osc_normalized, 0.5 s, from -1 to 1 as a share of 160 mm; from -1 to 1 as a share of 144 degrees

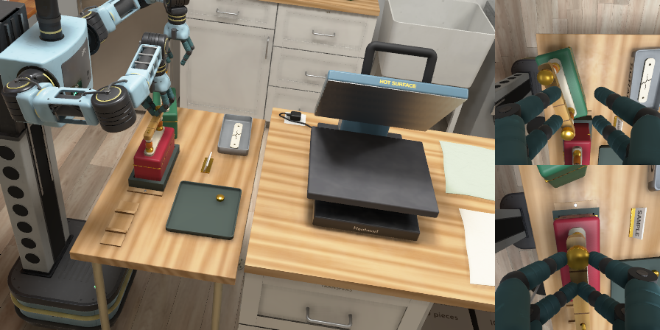R 358 6 208, 0 0 -100, 100 -7 0, 18, tips 19 -17 130, 19 18 131, -19 6 127, -19 -6 126. L 360 268 261, 0 0 -100, 100 -1 0, 35, tips 18 26 131, 19 -25 131, -19 -25 131, -19 25 131. Base. Camera 736 -1334 1090, -4 79 -61, 99 12 9

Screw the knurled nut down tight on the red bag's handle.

[-0.082, 0.081, -0.002, -0.002, 0.000, -0.410, 0.94, 0.000, 0.000, 0.000, 0.000, 0.000, 0.000, 0.000, 0.000, 0.000, 0.000, 0.000, 0.000, 0.000, 0.000, 0.000, 0.000, 0.000, 0.000, 0.38, 0.000, 0.000, 0.000, 0.000, 0.000, 0.000, 0.000, 0.000, 0.000, 0.000, 0.000, 0.000, 0.000, 0.000, 0.000]
